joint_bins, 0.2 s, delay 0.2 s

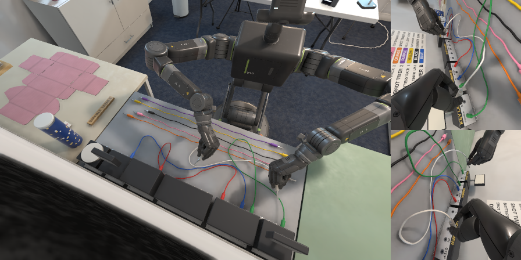R joints 121 48 -105 111 58 -45 -1, 618 -150 101, 61 -27 -75, 39 92 -1, 2, tips 15 34 124, 16 58 126, 7 44 64, -10 42 57, -22 41 52. L joints 131 44 -122 100 84 -25 -27, 648 150 102, 65 14 -75, -20 98 1, 2, tips 15 -33 125, 16 -57 126, 6 -44 65, -10 -42 58, -21 -41 53. Torso joints 138. Base. Camera 870 -75 789, -46 -18 -87, -31 95 -3

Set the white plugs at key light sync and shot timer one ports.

125 112 123 107 150 146 98 1 128 128 128 128 127 128 128 129 127 128 129 127 128 128 128 101 128 157 106 164 113 64 0 128 128 128 129 129 128 128 128 128 128 128 128 128 128 128 127 128 128 128
